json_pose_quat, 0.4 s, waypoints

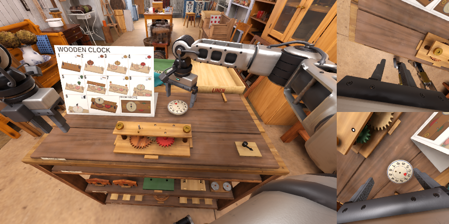R 495 -243 114, -1 0 -100, 86 50 0, 109. L 448 176 175, 0 -1 -100, -34 -94 1, 40. Base. Head -23 45. Camera 115 -31 466, 65 -27 -71, -39 -92 0
{"right": {"position": [0.495, -0.243, 0.114], "rotation": [0.003, -0.498, -0.867, -0.001], "gripper": 0.109}, "left": {"position": [0.448, 0.176, 0.175], "rotation": [0.003, 0.985, -0.173, 0.001], "gripper": 0.040}, "base": [0.000, 0.000, 0.000], "head": [-0.397, 0.785]}

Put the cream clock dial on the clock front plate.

{"right": {"position": [0.525, -0.252, 0.085], "rotation": [-0.001, -0.470, -0.883, -0.001]}, "left": {"position": [0.448, 0.257, 0.189], "rotation": [-0.001, 0.988, -0.153, -0.001]}, "head": [-0.394, 0.785]}
